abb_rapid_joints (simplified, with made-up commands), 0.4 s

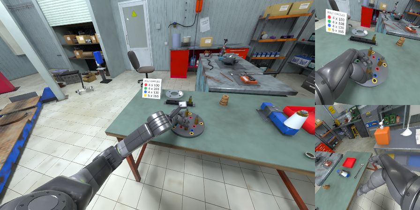R joints 88 119 -25 122 -79 82 -76, 298 -457 380, 73 41 -54, 39 -91 -15, 96, tips 15 -12 123, 21 106 124, 4 106 125, -13 107 122, -28 104 102. L joints 43 29 -31 126 16 -89 96, 540 122 70, 42 -56 -71, -80 -60 0, 29, tips 15 -25 124, 24 -69 126, 6 -68 125, -10 -42 57, -22 -41 52. Torso joints 203. Base. Head 29 29. Camera 139 42 464, 70 42 -58, 47 -88 -7
T_ROB_R: MoveAbsJ [88.5,118.7,-24.6,122.0,-78.8,81.9,-76.3], v10, fine, tool0;
T_ROB_R: g_MoveTo 96.0;
T_ROB_R: Set_thumb [14.9,-12.0,123.1];
T_ROB_R: Set_index [21.1,105.6,124.2];
T_ROB_R: Set_middle [3.9,106.3,125.3];
T_ROB_R: Set_ring [-12.5,106.7,121.6];
T_ROB_R: Set_little [-28.2,104.4,102.2];
T_ROB_L: MoveAbsJ [43.2,29.4,-31.4,125.6,16.4,-89.2,96.2], v10, fine, tool0;
T_ROB_L: g_MoveTo 28.5;
T_ROB_L: Set_thumb [14.6,-24.9,124.2];
T_ROB_L: Set_index [24.1,-68.9,125.8];
T_ROB_L: Set_middle [6.1,-68.0,125.1];
T_ROB_L: Set_ring [-9.7,-42.0,57.5];
T_ROB_L: Set_little [-21.9,-40.7,52.1];
Set_torso [202.7];
Set_base [0.0,0.0,0.0];
Set_head [28.6,28.6];

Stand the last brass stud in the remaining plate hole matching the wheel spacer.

T_ROB_R: MoveAbsJ [88.4,118.7,-24.4,122.0,-78.8,82.0,-76.2], v10, fine, tool0;
T_ROB_L: MoveAbsJ [53.4,27.3,-27.6,114.2,24.1,-87.8,89.2], v200, fine, tool0;
T_ROB_L: g_MoveTo 38.2;
T_ROB_L: Set_thumb [14.6,-20.0,124.1];
T_ROB_L: Set_index [24.1,-73.8,124.9];
T_ROB_L: Set_middle [6.1,-73.4,125.1];
T_ROB_L: Set_ring [-9.7,-41.0,63.4];
T_ROB_L: Set_little [-21.3,-39.4,57.4];
